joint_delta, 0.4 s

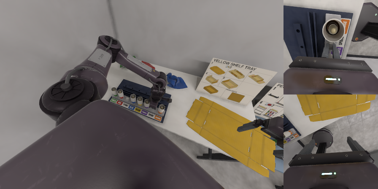R joints -47 133 50 112 -74 24 149, 452 -240 1140, 0 0 -100, 0 -100 0, 110. L joints 80 47 -113 106 -62 -15 77, 397 203 880, 0 0 -100, -93 -36 0, 11. Torso joints 843. Base. Head 44 57. Camera 106 49 1541, 39 38 -84, 69 -72 0

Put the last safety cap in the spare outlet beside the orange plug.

L492495499491507497496489 B500500500 E499500
